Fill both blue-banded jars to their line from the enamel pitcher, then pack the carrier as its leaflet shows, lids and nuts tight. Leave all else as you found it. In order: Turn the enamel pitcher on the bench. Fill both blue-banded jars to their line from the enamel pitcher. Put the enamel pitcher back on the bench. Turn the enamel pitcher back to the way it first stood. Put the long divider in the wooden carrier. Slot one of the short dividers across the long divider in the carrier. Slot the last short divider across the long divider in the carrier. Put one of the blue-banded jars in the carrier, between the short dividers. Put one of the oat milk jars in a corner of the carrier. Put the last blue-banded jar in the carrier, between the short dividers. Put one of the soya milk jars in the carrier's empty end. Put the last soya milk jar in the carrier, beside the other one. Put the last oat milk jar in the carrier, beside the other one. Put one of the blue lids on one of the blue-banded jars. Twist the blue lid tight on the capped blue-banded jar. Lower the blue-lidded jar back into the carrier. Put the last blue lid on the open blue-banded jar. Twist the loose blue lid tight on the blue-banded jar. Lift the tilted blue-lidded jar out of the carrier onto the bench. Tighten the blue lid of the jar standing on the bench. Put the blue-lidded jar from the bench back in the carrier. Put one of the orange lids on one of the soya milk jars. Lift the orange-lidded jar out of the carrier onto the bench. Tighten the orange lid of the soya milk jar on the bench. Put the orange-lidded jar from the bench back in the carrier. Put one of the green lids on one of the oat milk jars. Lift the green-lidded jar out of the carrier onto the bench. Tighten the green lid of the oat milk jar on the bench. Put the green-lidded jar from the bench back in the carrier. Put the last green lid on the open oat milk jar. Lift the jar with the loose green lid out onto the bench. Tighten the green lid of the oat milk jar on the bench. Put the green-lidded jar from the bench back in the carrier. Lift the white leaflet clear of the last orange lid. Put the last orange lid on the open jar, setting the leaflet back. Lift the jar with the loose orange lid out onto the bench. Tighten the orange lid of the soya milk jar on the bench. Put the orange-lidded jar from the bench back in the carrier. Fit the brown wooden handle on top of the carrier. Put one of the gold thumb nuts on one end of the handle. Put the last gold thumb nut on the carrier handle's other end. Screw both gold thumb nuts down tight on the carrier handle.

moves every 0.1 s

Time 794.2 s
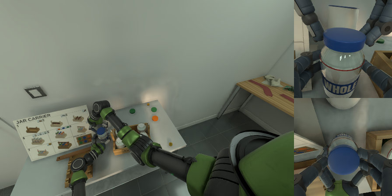C541 R417670361502600500597498522051t500466646i512533648m488535647e497629307 L418684359492521598600500508063t500538644i512458647m488458647e444661226 E480541

Rt500521493i500485496m500484496
Rt500532487i500475492m500473492
R502498499t500535485i500472491m500470491
hold
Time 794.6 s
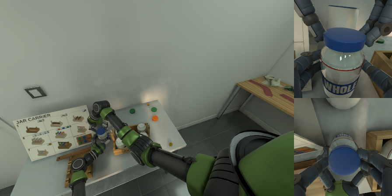C541 R417670360502600500597498522048t500468645i512532647m488534647e497629307 L418684359492521598600500508063t500538644i512458647m488458647e444661226 E480541

Rt500534486
R501497499500501501500
R501498499500508501500
R501498500500517501500
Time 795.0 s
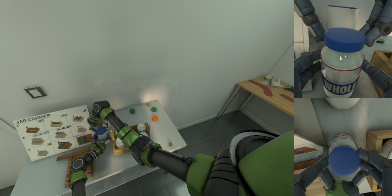C541 R417670360502600500598498520048t500468645i512532647m488534647e497629307 L418684359492521598600500508063t500538644i512458647m488458647e444661226 E480541

R501498499500523500500
R501498500500526501500 Lt500466490m500532493
R501499499500526501500
R502499499500526501500t500526491i500481495m500476494
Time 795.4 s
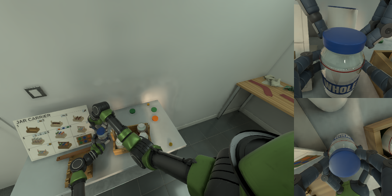C541 R417670361502600500600498494045t500469644i512528646m488536647e498632305 L418684358493520598600500507063t500538644i512458646m488458647e444661226 E480541

R501500497500519501500t500508499i500496500m500491499
Rt500498501i500504501m500500501
R500500497t500496501i500506501m500501500
Rt500496500i500506500m500502500
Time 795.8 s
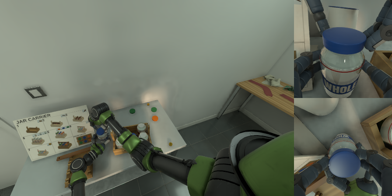C541 R417670361501600499598499478051t500466645i512532647m488537647e498633303 L418684358493520598600500508063t500538644i512458646m488458647e444661226 E480541

Rt500496500i500505500m500504500
Rt500495500i500506500m500503500
Rm500501499
Ri500503500
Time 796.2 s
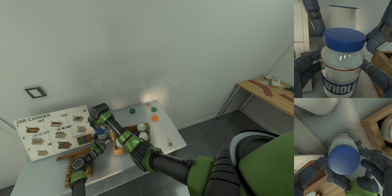C541 R417670361501600499597499477061t500461645i512538647m488540647e498633303 L418684359492521598600500508063t500538644i512458647m488458647e444661226 E480541

hold
R501499500500496500500
R502499499500477499500
R502498499500458499500t500504500i500496500m500496500
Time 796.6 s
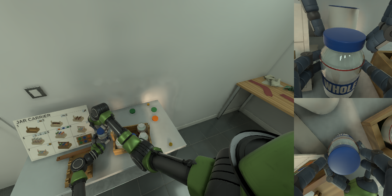C541 R417670361502600499599498484062t500460645i512539647m488539646e498633303 L418684359492521598600500508063t500538644i512458647m488458647e444661226 E480541

R502498499500461500500t500512500i500488500m500488500
R501498499500477501500t500512500i500488500
R501499499t500501500i500488499m500493500
Rt500507498i500496498m500495499
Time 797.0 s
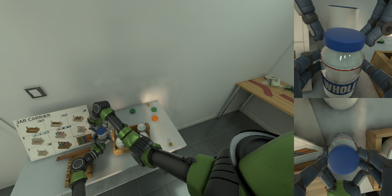C541 R417670360502600500598498518051t500465646i512532647m488534647e497630307 L418684359492521598600500508063t500538644i512458647m488458647e444661226 E480541

Rt500521494i500486496m500485497
Rt500535487i500477493m500476493
Rt500536486i500473492m500472492
Rt500535486i500472491m500471491
